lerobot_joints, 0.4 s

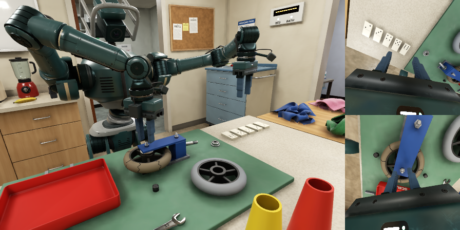R joints 124 10 -126 90 -52 66 119, 462 -34 117, -1 0 -100, 86 51 -1, 27. L joints 108 64 -90 90 -82 105 -137, 462 385 195, 0 0 -100, 27 -96 0, 56. Torso joints 378. Base. Camera 970 -215 360, -83 46 -31, 49 87 -5
{"right_j1.pos": 124.1, "right_j2.pos": 10.1, "right_j3.pos": -126.4, "right_j4.pos": 89.6, "right_j5.pos": -51.9, "right_j6.pos": 66.1, "right_j7.pos": 119.1, "right_grip.pos": 25, "left_j1.pos": 107.7, "left_j2.pos": 64.0, "left_j3.pos": -90.3, "left_j4.pos": 90.1, "left_j5.pos": -82.1, "left_j6.pos": 105.4, "left_j7.pos": -137.0, "left_grip.pos": 51, "t1.pos": 378.1, "forward.pos": 0.0, "left.pos": 0.0, "turn_left.pos": 0.0}

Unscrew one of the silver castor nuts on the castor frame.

{"right_j1.pos": 122.3, "right_j2.pos": 9.6, "right_j3.pos": -127.5, "right_j4.pos": 89.9, "right_j5.pos": -53.2, "right_j6.pos": 64.0, "right_j7.pos": 119.7, "right_grip.pos": 25, "left_j1.pos": 107.7, "left_j2.pos": 64.0, "left_j3.pos": -90.3, "left_j4.pos": 90.0, "left_j5.pos": -82.1, "left_j6.pos": 105.4, "left_j7.pos": -137.0, "left_grip.pos": 51, "t1.pos": 378.1, "forward.pos": 0.0, "left.pos": -0.1, "turn_left.pos": 0.0}
